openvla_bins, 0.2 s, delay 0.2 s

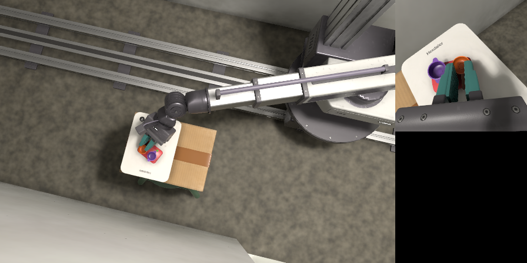R -170 42 1198, -55 68 49, -73 -67 11, 14. Base. Camera 1665, 0 -16 -99

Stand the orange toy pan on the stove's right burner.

134 121 120 116 117 130 38 128 128 128
